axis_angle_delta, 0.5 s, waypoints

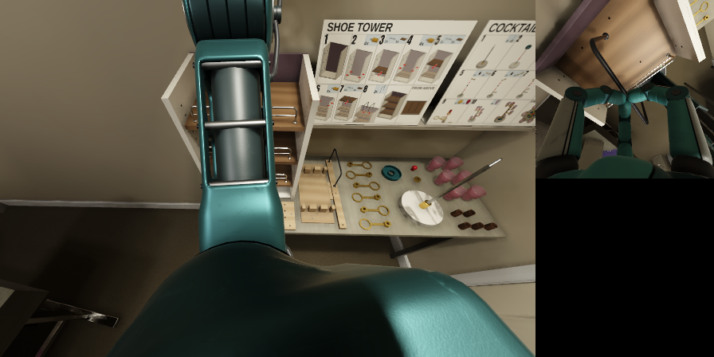R 610 -180 644, -5 -6 -100, -100 6 4, 2, tips 0 -7 136, 11 7 137, -6 4 137. Base. Head -23 56. Camera 96 -28 779, 52 -22 -83, -39 -92 0

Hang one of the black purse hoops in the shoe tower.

position: 5.7 5.0 -6.9; rotation: 0.35 -0.26 0.90 10.3; gripper: 0.1; thumb: 0.0 0.2 -0.2; index: -0.5 -0.3 -0.3; middle: 0.4 -0.2 -0.4
base: 0.0 0.0 0.0
